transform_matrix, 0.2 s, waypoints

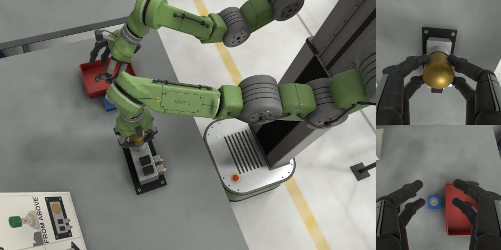R 659 -176 188, 64 1 -77, 2 -100 0, 49, tips 18 -33 147, 18 33 147, -18 33 147, -18 -33 147. L 613 41 131, 0 0 -100, -100 -8 0, 27, tips 20 21 145, 18 -21 146, -18 -21 145, -18 20 145. Base. Camera 652 389 966, -21 -37 -91, -94 33 9
right matrix: 0.766 0.024 0.643 0.659 0.020 -1.000 0.013 -0.176 0.643 0.002 -0.766 0.188; gripper: 0.049; thumb: 0.018 -0.033 0.147; index: 0.018 0.033 0.147; middle: -0.018 0.033 0.147; ring: -0.018 -0.033 0.147
left matrix: 0.077 -0.997 -0.003 0.613 -0.997 -0.077 0.004 0.041 -0.004 0.003 -1.000 0.131; gripper: 0.027; thumb: 0.020 0.021 0.145; index: 0.018 -0.021 0.146; middle: -0.018 -0.021 0.145; ring: -0.018 0.020 0.145
base: 0.000 0.000 0.000

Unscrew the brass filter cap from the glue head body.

right matrix: 0.766 0.024 0.643 0.659 0.019 -1.000 0.014 -0.176 0.643 0.002 -0.766 0.188; gripper: 0.050
left matrix: 0.532 -0.847 0.004 0.613 -0.847 -0.532 0.001 0.040 0.001 -0.004 -1.000 0.133; gripper: 0.012; thumb: 0.018 -0.012 0.127; index: 0.018 0.025 0.116; middle: -0.018 0.023 0.118; ring: -0.018 -0.024 0.117
